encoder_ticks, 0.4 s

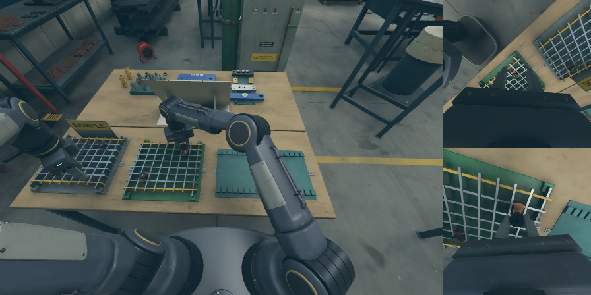R joints -33 78 22 44 -38 76 -145, 517 192 96, 0 0 -100, 34 -94 0, 30. L joints 62 -6 25 106 -14 68 -78, 290 444 257, 0 0 -100, 71 70 0, 41. Torso joints 522. Base. Camera 46 4 723, 60 2 -80, 3 -100 0
1677,2941,2294,2552,1617,2915,395,30,2755,1975,2337,3250,1887,2824,1161,41,522,0,0,2048

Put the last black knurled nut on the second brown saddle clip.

1684,2958,2289,2562,1612,2889,399,0,2755,1975,2337,3250,1887,2824,1160,41,522,0,0,2048
